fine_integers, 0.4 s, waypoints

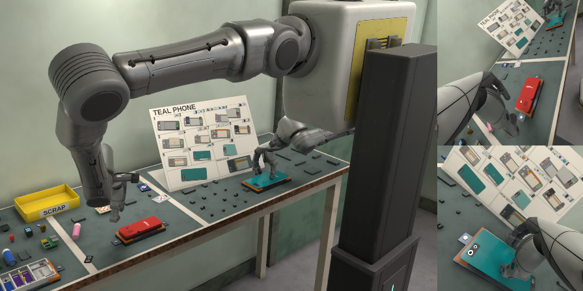R 413 -157 34, -5 0 -100, 100 -4 -5, 48, tips 13 19 134, 26 83 135, 7 83 135, -11 44 71. L 396 444 96, -1 0 -100, -77 64 1, 20, tips 15 -25 122, 17 -76 124, 7 -47 80, -11 -43 71. Base. Camera -518 901 697, 69 -62 -37, -66 -75 2
41276,-15666,3360,-22459,-21503,595,4777,1336,1871,13391,2556,8251,13515,696,8286,13499,-1053,4355,7123,39579,44428,9613,13326,-28386,-45,2038,1550,-2489,12183,1748,-7614,12353,663,-4680,8027,-1103,-4345,7139,0,0,0

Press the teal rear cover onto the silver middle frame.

41110,-15719,3450,-22458,-21503,594,4827,1314,1781,13364,2554,8175,13551,697,8292,13503,-1053,4321,7126,39581,44426,9603,13328,-28387,-56,2042,1567,-2495,12184,1750,-7620,12349,678,-4682,7989,-1103,-4347,7197,6,0,-2
